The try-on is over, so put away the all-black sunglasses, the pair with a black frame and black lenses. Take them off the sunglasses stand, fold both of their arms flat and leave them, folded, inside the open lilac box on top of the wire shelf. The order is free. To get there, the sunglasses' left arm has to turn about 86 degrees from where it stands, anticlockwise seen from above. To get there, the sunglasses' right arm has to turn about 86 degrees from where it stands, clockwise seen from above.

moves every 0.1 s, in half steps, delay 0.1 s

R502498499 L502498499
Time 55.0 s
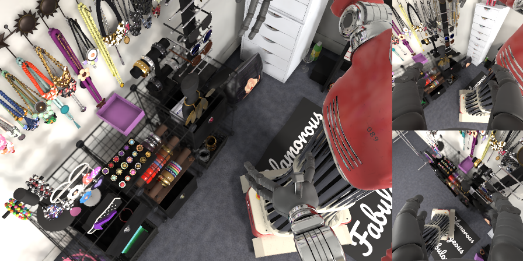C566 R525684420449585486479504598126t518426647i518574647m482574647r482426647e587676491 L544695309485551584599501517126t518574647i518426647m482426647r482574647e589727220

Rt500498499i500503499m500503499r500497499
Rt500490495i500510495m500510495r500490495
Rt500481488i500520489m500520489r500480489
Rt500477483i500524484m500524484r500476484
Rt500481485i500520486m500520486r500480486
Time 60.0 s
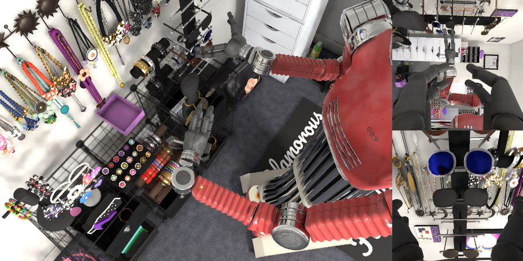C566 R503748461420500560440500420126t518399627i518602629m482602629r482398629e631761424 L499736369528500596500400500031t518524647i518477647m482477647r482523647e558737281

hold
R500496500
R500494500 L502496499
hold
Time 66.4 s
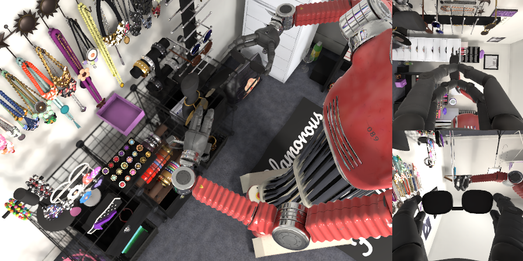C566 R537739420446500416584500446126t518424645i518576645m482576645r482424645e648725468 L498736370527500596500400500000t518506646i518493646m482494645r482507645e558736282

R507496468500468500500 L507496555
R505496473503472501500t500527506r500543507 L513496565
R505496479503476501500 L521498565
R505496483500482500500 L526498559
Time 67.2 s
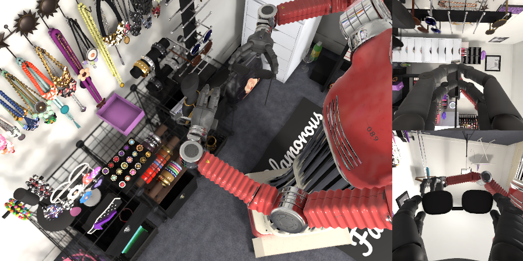C566 R539738411473500404596501473126t518424645i518576645m482576645r482424645e636724475 L505736391528500596500400500000t518506646i518493646m482494645r482507645e559737293

hold
hold
R494496502 L509498497
R489496504 L519498495
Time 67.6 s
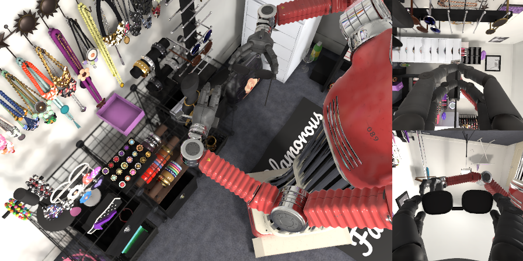C566 R538738412473500404596501473126t518424645i518576645m482576645r482424645e635724475 L506736391527500596500400500000t518506646i518493646m482494645r482507645e560738292

R484496504 L526496495
R480496503 L530494495
R476498504 L536496500i500504499
R475498503 L537494503e527526492
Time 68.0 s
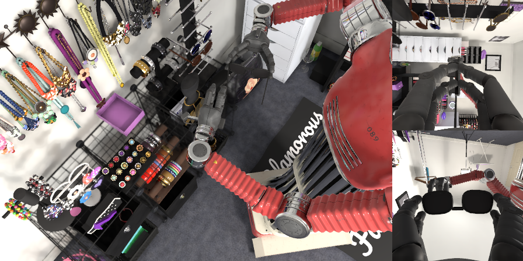C566 R534738412474500403597501474126t518424645i518576645m482576645r482424645e631724476 L512735390527500596500400500000t518506646i518493646m482494645r482507645e563742288

R477498500 L539494509
R478496497 L538494512i500504498
R477496496 L538494516
R478496493 L535496521
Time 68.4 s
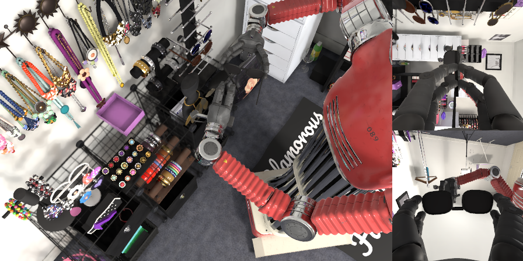C566 R530738411474500403597501474126t518424645i518576645m482576645r482424645e626725477 L518735392527500596500400500000t518506646i518493646m482494645r482507645e568746287

R482498492 L533496526
R484498491 L532494529
R485498488 L529496532
R487498488500502500500 L524496532
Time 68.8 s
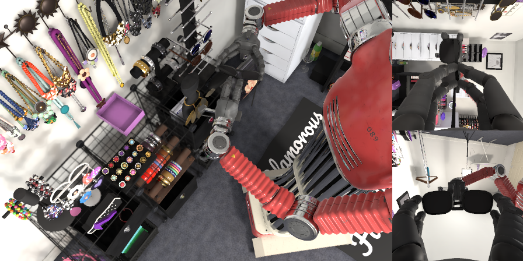C566 R526738409473500404596501473126t518424645i518576645m482576645r482424645e623726477 L525735398527500596500400500000t518506646i518493646m482494645r482507645e570748289

R491498488 L518496525
R495498491 L514496521
hold
hold
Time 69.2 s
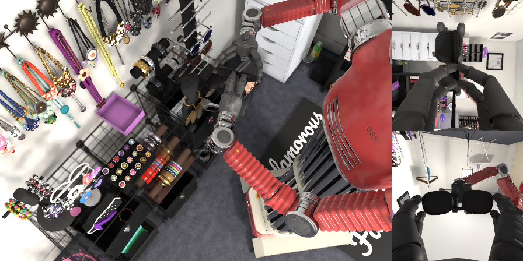C566 R526738409473500404596501473126t518424645i518576645m482576645r482424645e622727477 L526735401527500596500400500000t518506646i518494645m482493645r482507645e571748291

R498496494r500542507
Li500503499
L506496506
R500498500 L502498495i500502499
R503498508 L500500481
R505498515 L491502463t500498499i500503499
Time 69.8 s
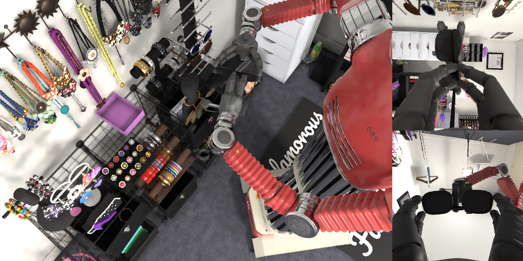C566 R526738409473500404596501473126t518424645i518576645m482576645r482424645e622726477 L526735399527500596500400500000t518506646i518493646m482493645r482507645e571749289

R507496521 L487502447
R507496525 L486502437
R505498530 L488504432
R498498530 L497502433t500498499
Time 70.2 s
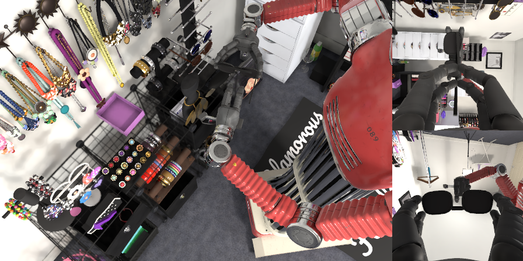C566 R527738416473500404596500473126t518424645i518576645m482576645r482424645e624725477 L523736384527500596500400500000t518506646i518493646m482493645r482507645e572749281

R491498529 L508498435
R481496524 L529496451
R470496517 L547498470
R468498505 L552498496m500504499
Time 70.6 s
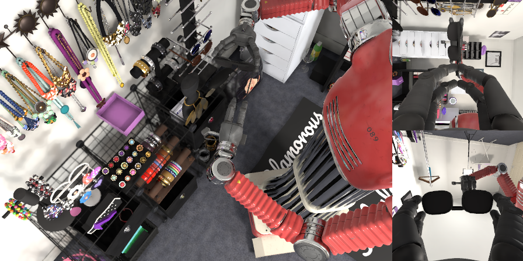C566 R523738420473500404596501473126t518424645i518576645m482576645r482424645e620725479 L528736375527500596500400500000t518506646i518493646m482493645r482507645e578752271

R473498495 L546498515
R485498488 L528498530r500496499e515512518
R499498485 L508498535
R508498487 L494500532r500496499
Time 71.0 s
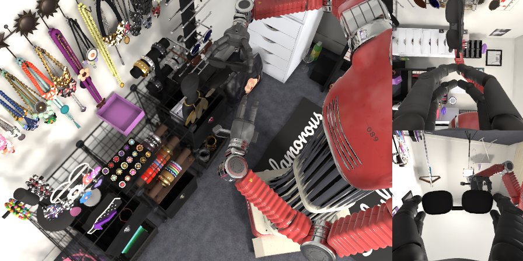C566 R519738417473500404596501473126t518424645i518576645m482576645r482424645e616726479 L534736381527500596500400500000t518506646i518493646m482494646r482507646e581754274

R513498489 L485500523
R517498489 L477500519
R523498487 L471500519t500489495i500516492m500516492r500484492
R524496485 L470500524t500481489i500528483m500527483r500472483
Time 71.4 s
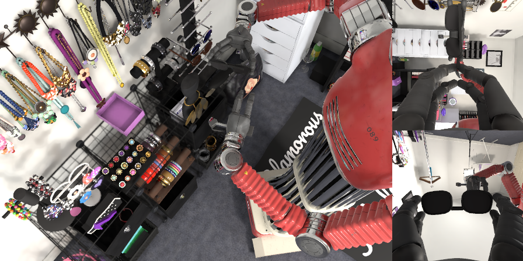C566 R522738416472500404596501472126t518423645i518575646m482575646r482423645e619726478 L529737385528500596500400500000t518505645i518494645m482495645r482506646e577753278

R524496483 L472500529t500477486i500533478m500532478r500468478
R521498482t500529506i500458506m500458506 L476500532i500532479m500532479
R520498480 L479500535t501478487
R518498479 L485500540r500469479
